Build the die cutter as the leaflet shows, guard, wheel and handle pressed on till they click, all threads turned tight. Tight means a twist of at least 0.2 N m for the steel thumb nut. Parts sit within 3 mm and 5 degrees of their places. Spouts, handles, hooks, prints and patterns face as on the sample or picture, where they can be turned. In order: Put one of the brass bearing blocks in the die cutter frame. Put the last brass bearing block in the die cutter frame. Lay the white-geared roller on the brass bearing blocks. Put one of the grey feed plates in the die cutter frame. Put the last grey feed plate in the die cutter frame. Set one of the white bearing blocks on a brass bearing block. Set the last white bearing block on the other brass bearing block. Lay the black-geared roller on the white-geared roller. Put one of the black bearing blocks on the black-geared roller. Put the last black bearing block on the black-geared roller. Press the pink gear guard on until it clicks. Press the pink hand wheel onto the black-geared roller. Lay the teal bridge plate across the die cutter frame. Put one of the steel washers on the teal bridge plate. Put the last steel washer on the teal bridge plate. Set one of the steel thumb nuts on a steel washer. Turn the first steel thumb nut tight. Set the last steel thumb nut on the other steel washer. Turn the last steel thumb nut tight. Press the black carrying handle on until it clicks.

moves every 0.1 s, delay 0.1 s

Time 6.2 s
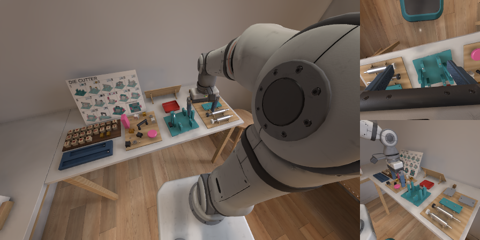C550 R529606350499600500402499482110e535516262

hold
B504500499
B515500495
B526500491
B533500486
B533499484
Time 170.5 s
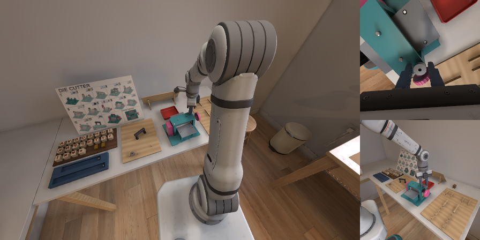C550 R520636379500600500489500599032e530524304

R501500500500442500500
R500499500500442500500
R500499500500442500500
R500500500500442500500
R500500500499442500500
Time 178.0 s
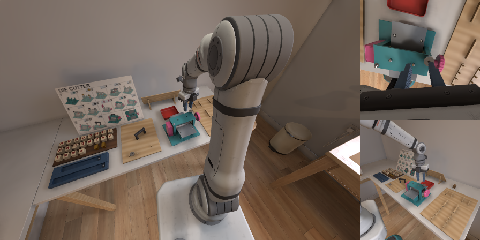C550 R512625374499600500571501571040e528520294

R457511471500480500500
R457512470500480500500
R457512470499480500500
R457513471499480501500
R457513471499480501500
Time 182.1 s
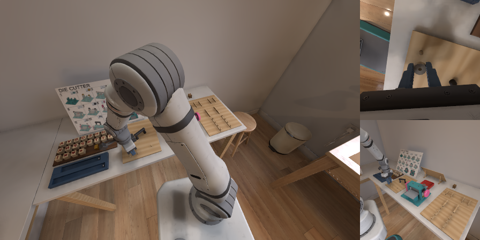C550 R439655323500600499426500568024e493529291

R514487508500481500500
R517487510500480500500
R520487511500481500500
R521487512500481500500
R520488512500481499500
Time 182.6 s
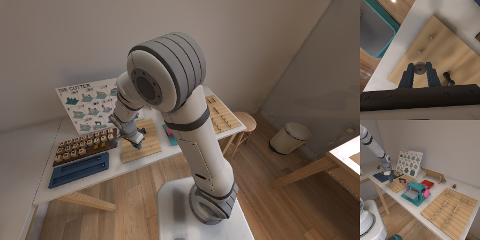C550 R448648328499600499408499538024e502525290

R519490511500481499500
R518490511500481500500
R518490511500480500500
R518490511500480500500
R518491510500481500500
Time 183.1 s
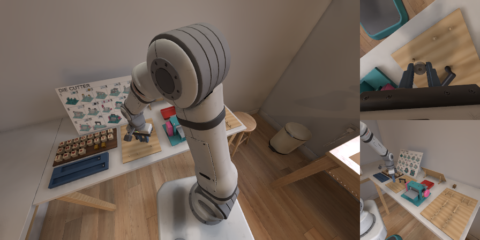C550 R457644334499600499400499507024e509522289

R518491510500481500500
R518490511501480500500
R518490511501480500500
R519490510500481499500
R519490510500481499500
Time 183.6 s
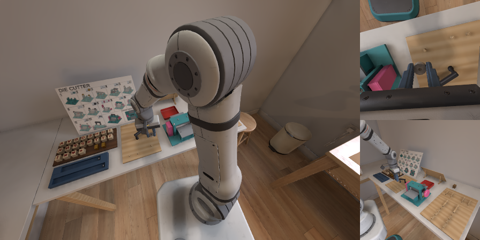C550 R468638340500600499405499469024e515520287

R518491511500481500500
R518490511500480500500
R518490511500480500500
R518490511500481500500
R518491510500481500500
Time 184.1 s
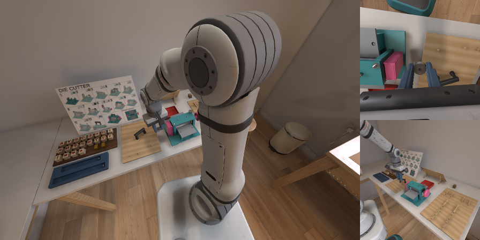C550 R476634345499600499420499440024e521519286

R518490510501480500500
R518490511501480499500
R520490512500481499500
R521491512500482500500
R520492512500482500500
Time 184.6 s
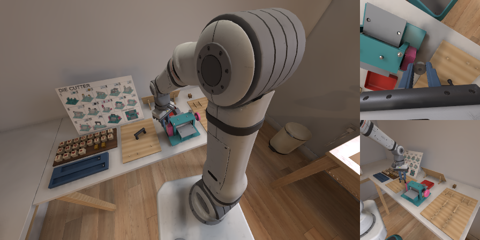C550 R487628351499600499448499415024e525518284

R518494510500481500500
R514497509500481500500
R512500507500481500500
R510504505500480500500
R507507504500481500500
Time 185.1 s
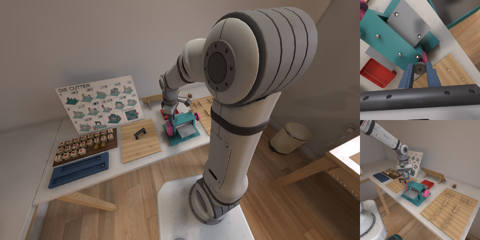C550 R494628355499600499478499403024e526518285

R504510502501484500500
R501510501501487499500
R500507500
R500503500500498500500
hold
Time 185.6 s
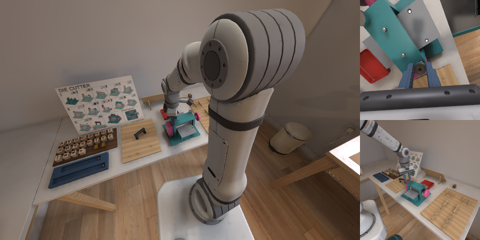C550 R495632356500600500496500400024e526519287

hold
R501501499
R501502498
R501504498
R500505499
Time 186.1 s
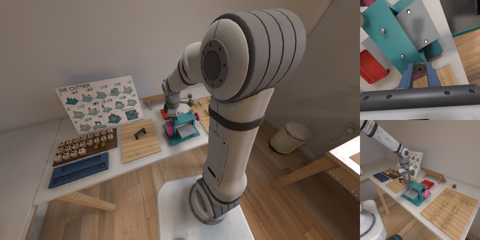C550 R495633355499600500496500400024e526519287

R500506500
R500505500
hold
hold
R500502500500521500500
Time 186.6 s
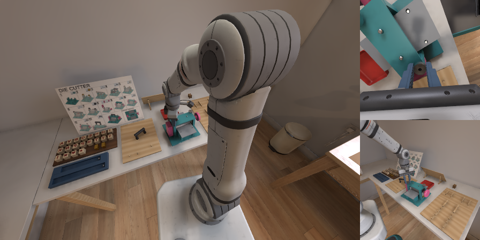C550 R495635355499600500496500400024e525519288

R500502500500544500500
R500502500499554500500
R500502500499555500500
R500501500500556500500
R500501500500556500500
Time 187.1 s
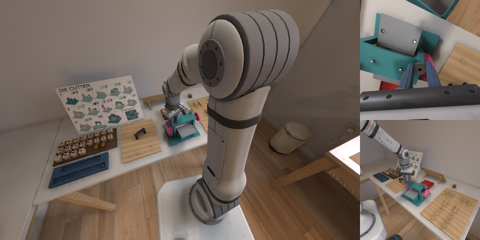C550 R495635355499600500420499440024e525519288

R500501500500556500500
R500501500500556500500
R500501500500555500500
R500501500500555500500
R500501500500556500500
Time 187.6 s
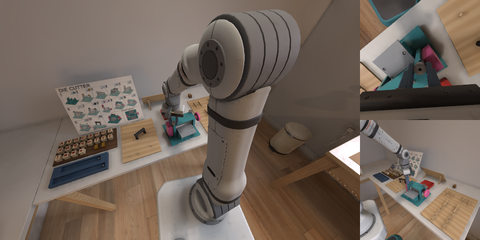C550 R495635355499600500410499543024e525519288

R500501500500556500500
R500501500499556500500
R500501500499556500500
R500501500500555500500
R500501500500555500500
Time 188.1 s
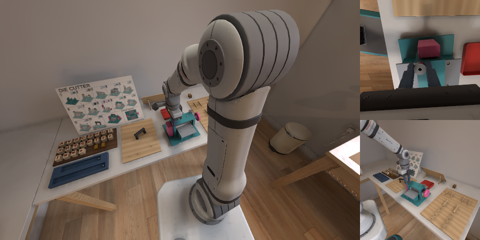C550 R495635355499600499477500597023e525519288

R500501500500556500500
R500501500500556500500
R500501500500555500500
R500501500500552500500
R500501500500534500500
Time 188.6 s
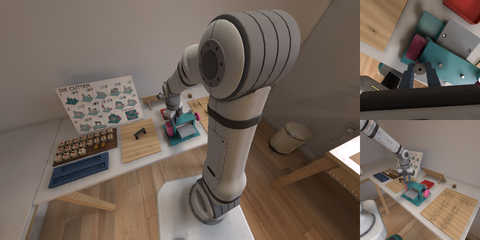C550 R495635355499600500568501574023e525519288

hold
hold
hold
R500501500499500500510
R500501500499500500509
hold
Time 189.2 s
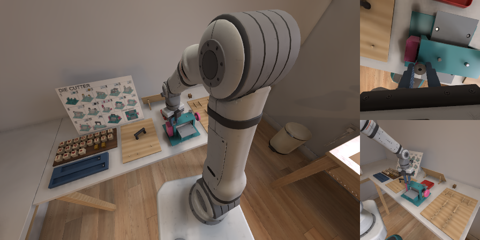C550 R495635355499600499576501565029e525519289

hold
R500499500501488500500
R500499500501466500500
R501500500500449500500
R501500500500443500500
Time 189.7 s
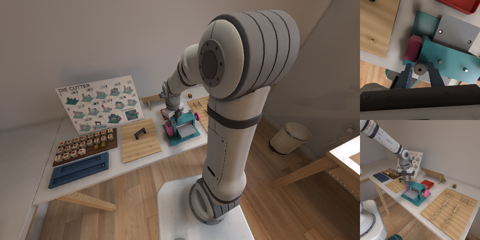C550 R495635355499600500552501586032e525519288

R500500500500442500500
R500500500500442500500
R500500500500442500500
R500500500500442500500
R500499500500442500500
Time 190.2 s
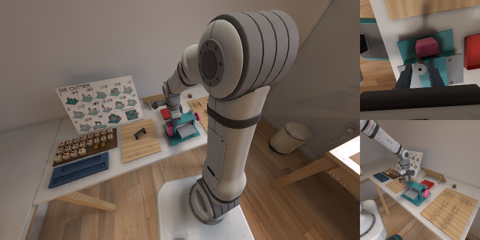C550 R495635355499600500452500588032e525519288

R500500500500442500500
R500500500500442500500
R500500500500442500500
R500500500500442500500
R500500500500442500500
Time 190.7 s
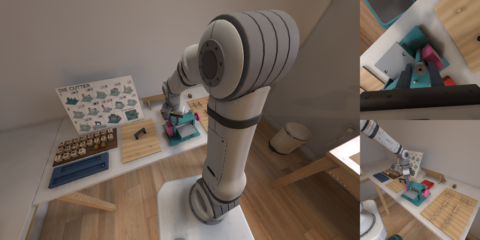C550 R495635355499600500400499492032e525519288

R500500500500442500500
R500499500500442500500
R500500500500442500500
R500500500500442500500
R500500500500442500500
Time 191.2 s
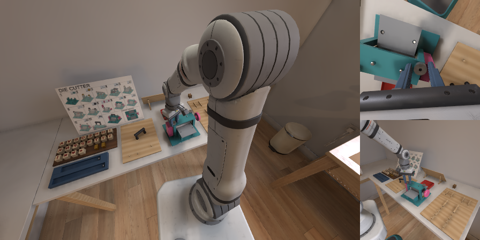C550 R495635355499600500457499410032e525519288

R500500500500443500500
R500500500500443500500
R500500499500442500500
R500499499500442500500
R500499500500442500500
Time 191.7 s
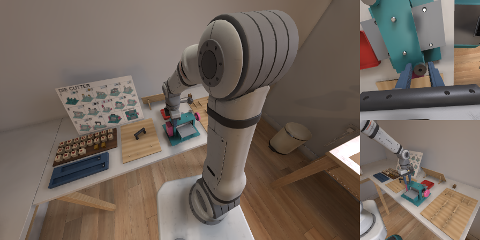C550 R495635355499600499548500412032e525519288

R500500500500442500500
R500500500500442500500
R500500500500454501500
R500500500500477501500
R500500500500494500500
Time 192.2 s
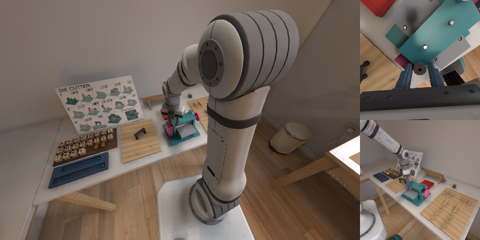C550 R495635355499600499599501485032e525519288

hold
hold
R500500500500500500468
hold
hold
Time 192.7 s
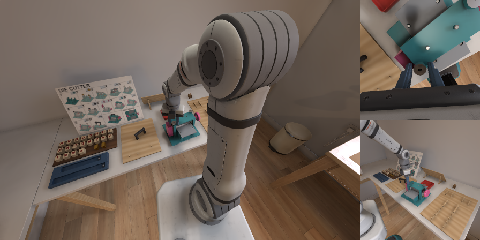C550 R495635355499600499599501487024e525519288

hold
hold
hold
R500500500500513500500
R500500500500535500500
R500500500500551500500
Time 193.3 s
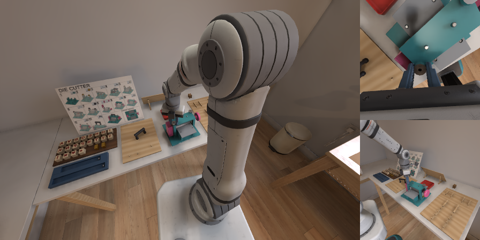C550 R495635355499600499594500465023e525519288

R500500500500557500500
R500500500500558500500
R500500500500558500500
R500500500500558500500
R500500500500558500500
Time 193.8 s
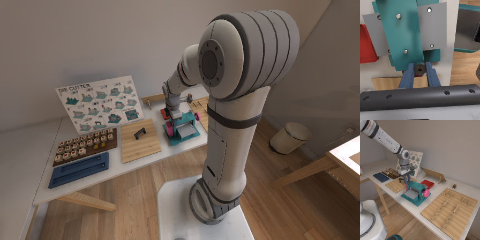C550 R495635355499600500518500402023e525519288

R500500500499558500500
R500500500499558500500
R500500500500558500500
R500500500500558500500
R500500500499558500500
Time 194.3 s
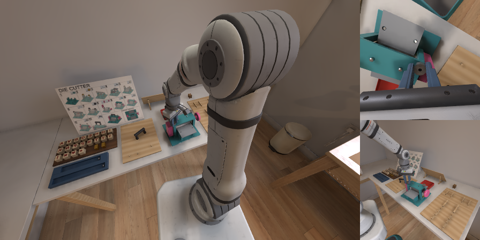C550 R495635355499600500424499435023e525519288

R500500500499558500500
R500500500500558500500
R501500500500558500500
R501500500499558500500
R501500500500558500500
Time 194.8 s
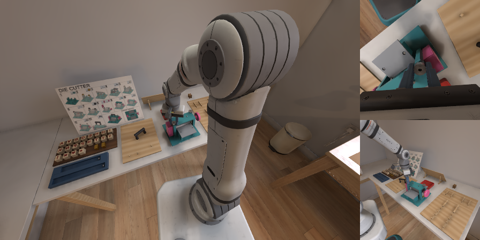C550 R495635355499600499410500543023e525519288

R501500500500558500500
R501500500500558500500
R501500500500558500500
R501500500500558500500
R501500500500558500500
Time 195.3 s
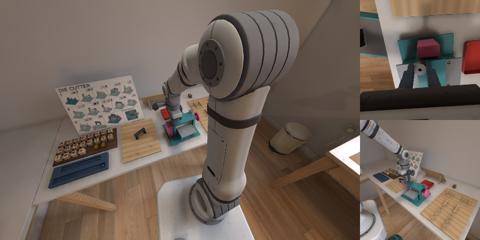C550 R495635355499600500482500598023e525519288

R501500500500558500500
R500500500500558500500
R500500500500558500500
R500500500500545500500
R500500500500523500500
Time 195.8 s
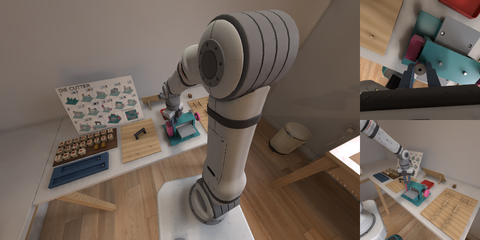C550 R495635355499600500572501569023e525519288

hold
hold
R500500500500500500510
R500500500500500500509
hold
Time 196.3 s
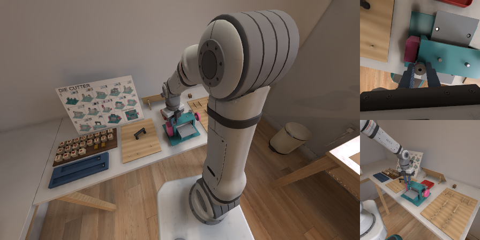C550 R495635355499600500576501565033e525519288

hold
R500500499500496500500
R500500500500477500500
R500500500500456500500
R501500500500445500500
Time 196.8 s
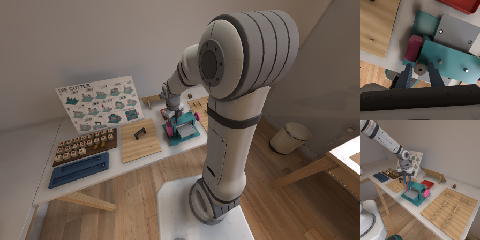C550 R495635355499600500552501586032e525519288

R501500500500442500500
R500499500500442500500
R500499500500442500500
R500500500500442500500
R500500500500442500500
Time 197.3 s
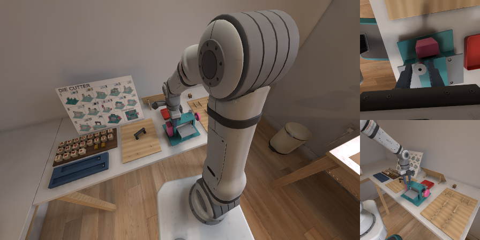C550 R495635355499600500452500588032e525519288

R500500501500442500500
R500500500500442500500
R500500500500442500500
R499500500500442500500
R500500500500442500500
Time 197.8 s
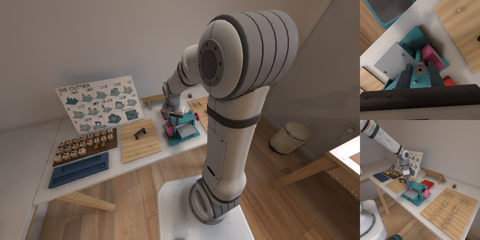C550 R495635355499600500400499492032e525519289

R500500500500442500500
R500499500500442500500
R500499500500442500500
R500500500500442500500
R500500500500443500500
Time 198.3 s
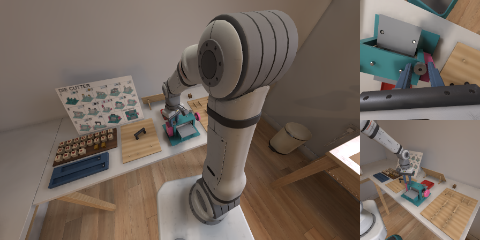C550 R495635355499600499457499410032e525519289

R500500500500443500500
R500500500500442500500
R500500499500442500500
R500500500500442500500
R500499500500442500500
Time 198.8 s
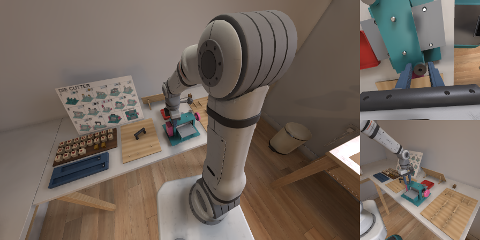C550 R495635355500600499548500412032e525519289

R500500500500442501500
R500500499500442501500
R500500500500446500500
R500499500500465500500
hold
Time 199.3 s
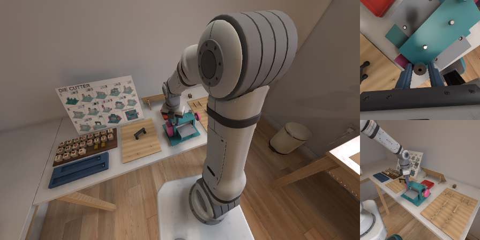C550 R495635355499600499599500485032e525519289

R501500500500498500500
hold
R500500500500500500468
hold
hold
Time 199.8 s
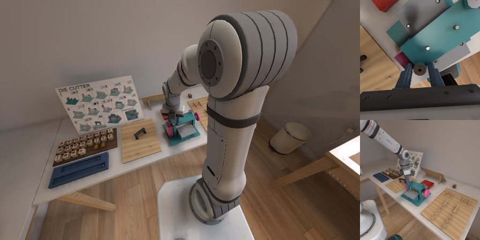C550 R495635355499600499599501487027e525519289

hold
hold
hold
R500500500500504500500
R500500500500523500500
R500500500500544500500
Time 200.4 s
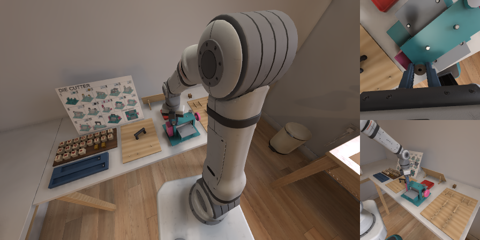C550 R495635355499600499597501474023e525519289

R500500500500556500500
R500500500500558500500
R500500500500558499500
R500500500500558499500
R500500500500558500500
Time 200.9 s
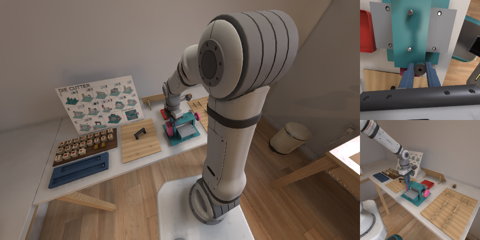C550 R495635355499600500538500407023e525519289

R500500500500558500500
R500500500500558500500
R500500500500558500500
R500500500500558500500
R500500500500558500500
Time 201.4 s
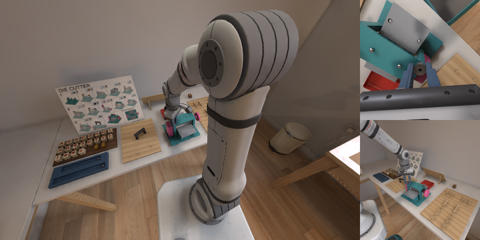C550 R495635355499600500439499421023e525519288

R500500500499558500500
R500500500499558500500
R501500500500558500500
R501500500500558500500
R501500500500558500500
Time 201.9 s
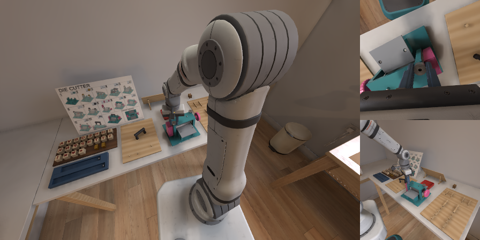C550 R495635355499600500401499513023e525519288

R501500500500558500500
R501500500500558500500
R501500500499558500500
R501500500499558500500
R501500500500558500500
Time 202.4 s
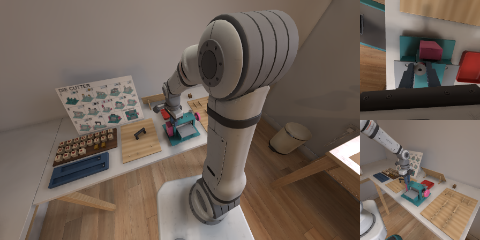C550 R495635355499600500462500593023e525519289

R501500500500558499500
R501500500500558499500
R500500500500558500500
R500500500500554500500
R500500500499535500500
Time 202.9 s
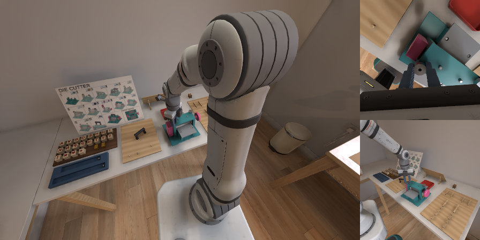C550 R495635355499600500561501579023e525519288

hold
R500500500500502500500
R500500500500500500500
hold
R500500500500500500510
R500500500500500500509
hold
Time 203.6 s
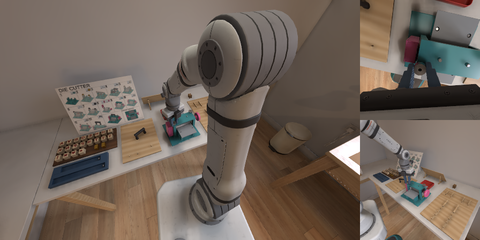C550 R495635355499600500576501565028e525519289

hold
R500500500500496500500
R500500500500477500500
R500500500500456500500
R500500500500444500500
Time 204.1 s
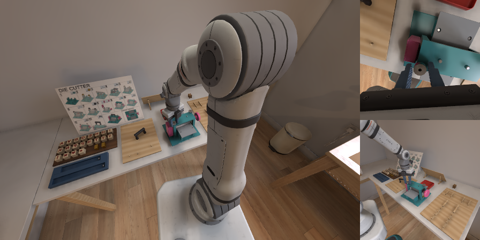C550 R495636355499600500552501586032e525519289

R500500500500442500500
R500500500500442500500
R500500500500442500500
R501500500500442500500
R501500500500442500500
